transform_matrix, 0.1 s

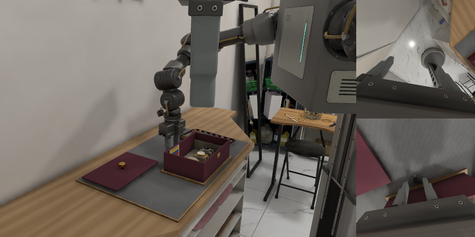R 465 -262 50, 0 0 -100, -61 -79 0, 37. L 396 512 492, 0 0 -100, 0 -100 0, 110. Base. Camera 408 815 552, 3 -95 -32, -100 -4 2
right matrix: 0.789 -0.614 -0.004 0.465 -0.614 -0.789 0.000 -0.262 -0.003 0.002 -1.000 0.050; gripper: 0.037
left matrix: 1.000 0.000 -0.001 0.396 0.000 -1.000 0.000 0.512 -0.001 0.000 -1.000 0.492; gripper: 0.110
base: 0.000 0.000 0.000

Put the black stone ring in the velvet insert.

right matrix: 0.763 -0.647 -0.004 0.465 -0.647 -0.763 0.000 -0.261 -0.003 0.002 -1.000 0.038
